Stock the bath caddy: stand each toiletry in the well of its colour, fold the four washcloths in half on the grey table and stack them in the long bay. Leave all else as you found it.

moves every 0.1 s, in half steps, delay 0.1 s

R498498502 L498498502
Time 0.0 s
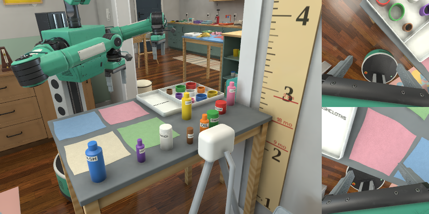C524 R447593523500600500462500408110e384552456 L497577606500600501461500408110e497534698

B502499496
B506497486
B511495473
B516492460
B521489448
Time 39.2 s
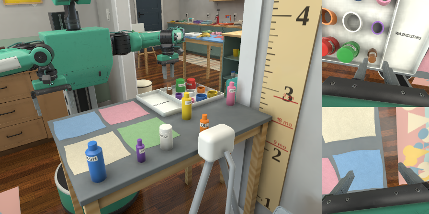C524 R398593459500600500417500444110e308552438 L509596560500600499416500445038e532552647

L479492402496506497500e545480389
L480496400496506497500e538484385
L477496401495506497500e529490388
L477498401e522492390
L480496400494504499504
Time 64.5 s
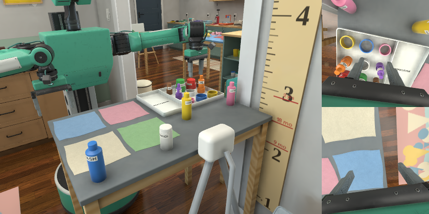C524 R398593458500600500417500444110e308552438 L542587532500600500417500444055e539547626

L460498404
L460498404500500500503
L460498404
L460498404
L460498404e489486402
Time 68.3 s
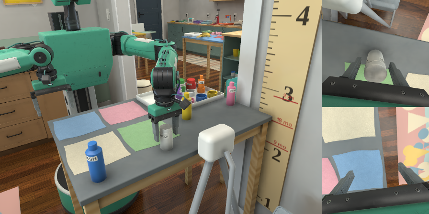C524 R398593458500600500417500444110e308552438 L504612432500600500417500445069e506554526

L499498504
hold
hold
hold
L499486504
L499472504
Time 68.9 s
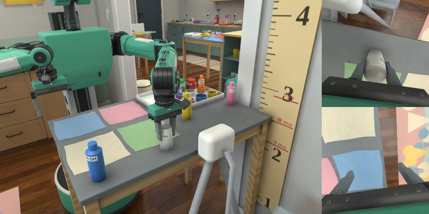C524 R398593458500600500417500444110e308552438 L504612432500600500417500445045e506554526

L500454502
L500442502
L500430502e488464489
L501424504e489460494
L502418511e494460499
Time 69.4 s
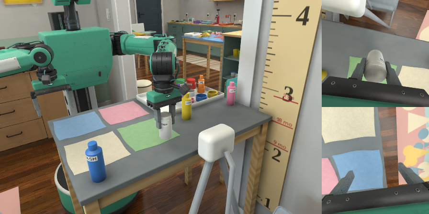C524 R398593458500600500417500444110e308552438 L503598432500600500417500445045e506548526

L505418517e498458502
L510422533
L514430552
L521448576
L524468591
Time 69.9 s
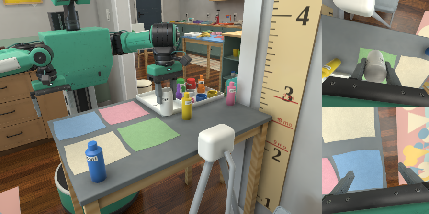C524 R398593458500600500417500444110e308552438 L506579440500600499417500445045e510537532

L527486599
L528494604e563500584
L528498606
L530498606
L530500606
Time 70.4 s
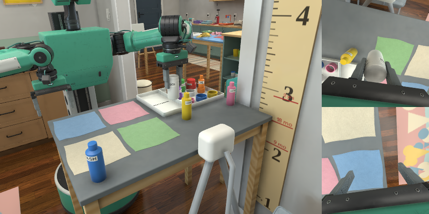C524 R398593458500600500417500444110e308552438 L513576466500600499417500445045e528536555

L528500604
L528500604
L528500606e528506595
L528500606
L528498606
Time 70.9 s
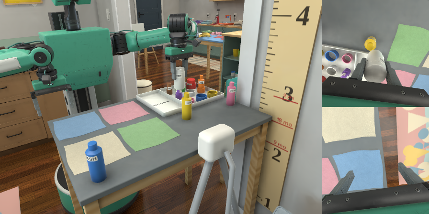C524 R398593458500600500417500444110e308552438 L521576494500600499417500445045e539539581

L530498604
L530500604
L528500604
L528498604
L528498604e490512600
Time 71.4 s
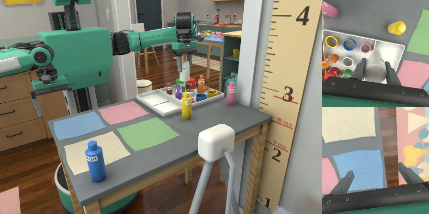C524 R398593458500600500417500444110e308552438 L530576524500600499417500445045e541544614

L528498604e484512599
L526498603e479514594
L526502601
L522516590
L519534577
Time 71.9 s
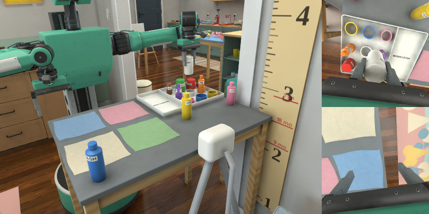C524 R398593458500600500417500444110e308552438 L536577548500600499417499445045e536547636

L514548552
L506558530
L502560513
L499558504
L498554502
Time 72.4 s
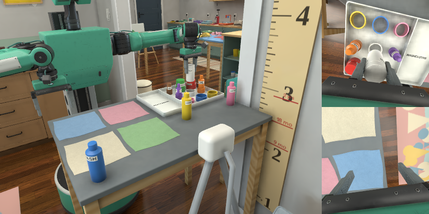C524 R398593458500600500417500444110e308552438 L539593558500600500417500445045e530552650

L498548502
L498536502
L498524500
L498512500
hold
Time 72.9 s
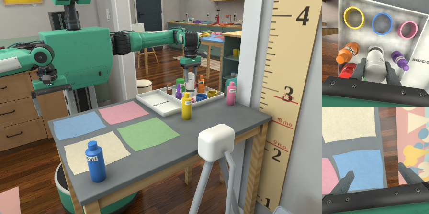C524 R398593458500600500417500444110e308552438 L539602558500600500417500445045e530553651

hold
hold
L498496502
hold
L496496499
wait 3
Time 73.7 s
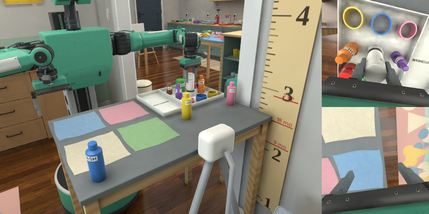C524 R398593458500600500417500444110e308552438 L539602558500600500417500445045e530553651

L498504500
L498512498
L500518500
L500520502
L498520502
L498518500
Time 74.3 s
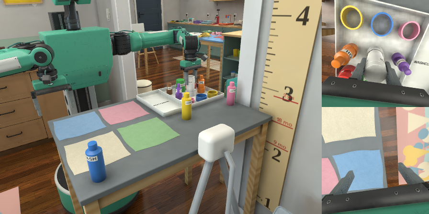C524 R398593458500600500417500444110e308552438 L539607558500600500417499445045e530553651

L498516500
L498516502
hold
L498500502
hold
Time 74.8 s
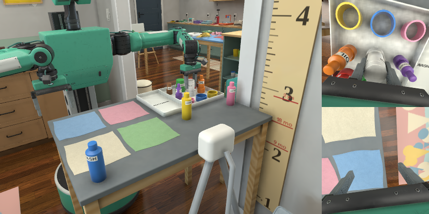C524 R398593458500600500417500444110e308552438 L539611558500600500417499445045e530554651

hold
L498498500500500500513
hold
hold
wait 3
L498486502
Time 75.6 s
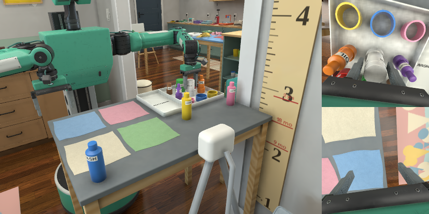C524 R398593458500600500417500444110e308552438 L539611558500600500417499445058e530554651

L498474502
L498458502
L498446500
L500434500500498498500
L501432496500496498500
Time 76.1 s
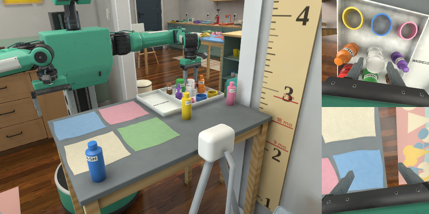C524 R398593458500600500417500444110e308552438 L539601558500600500417500445058e530553651

L510440490500488498500
L520452480498478498500
L528472473499470496500
Re502500502 L530488471497466493500e515490468
L530496471497466493500e513490468
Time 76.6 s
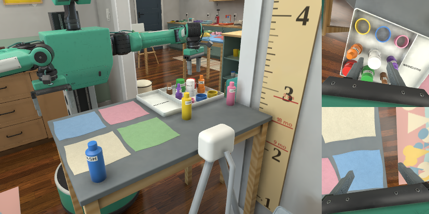C524 R398593458500600500417500444110e308552438 L544589553503600499428501430058e533552646

L530496471497466493500e511490467
L533498470497466493500
L533494470498466491500
L532496472498466491500
L530496471497466493503
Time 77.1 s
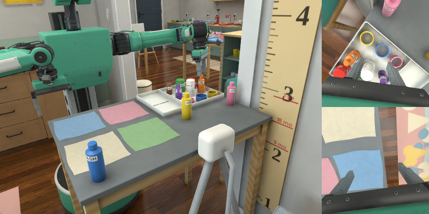C524 R398593458500600500417500444110e308553438 L554589544510599499457504410058e536549636

L530496471497466493500
L530496471497466493500
L532496472497466493500
L532496472497466493500
L530496471498466491500
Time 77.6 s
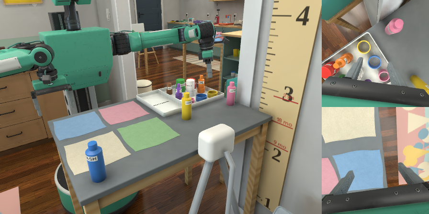C524 R398593458500600500417500444110e308553438 L563589537515599501485503401061e539548629

L530494471498466491500
L530494471497466493500
L532496472497468493500
L536498475497468493500
L537498479497468493500
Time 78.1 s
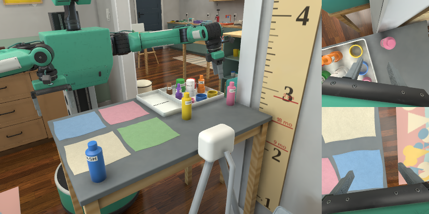C524 R398593458500600500417500444110e308553438 L573588528521598505519501402061e541548616

L538500481499470494500e505494456
L540502484501472494500e502490458
L542508484501472496500
L539514488501474496500
L528526493501484496500
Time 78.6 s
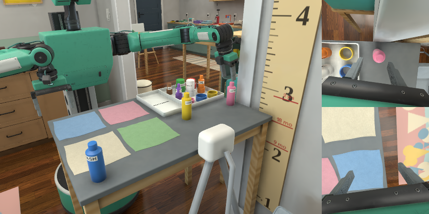C524 R398593458500600500417500444110e308553438 L583590524522597511543501410061e542546607

L515538499500492498500
L504536501
L500524502
L498510502
L498502502
